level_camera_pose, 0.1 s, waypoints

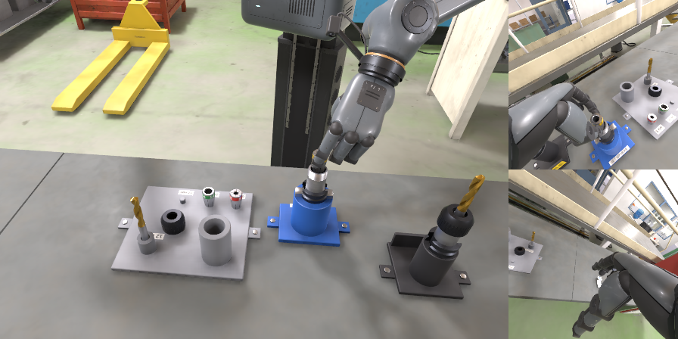R -332 176 710, 0 100 0, -50 0 -87, 96, tips 17 -13 122, 29 106 124, 6 107 125, -18 107 121. L 117 349 441, -27 96 10, 28 -3 96, 8, tips 17 -29 123, 25 -62 125, 6 -45 64, -14 -42 57. Base. Camera 519, 1 65 76, 100 -2 0
R417544428500600500450500413096t500500500i500500500m500500500r500500500 L529587360473596510528497596008t500500500i500500500m500500500r500500500 B500500500

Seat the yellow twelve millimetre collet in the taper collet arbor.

L529591360473596510528497596000t504484495i498516495
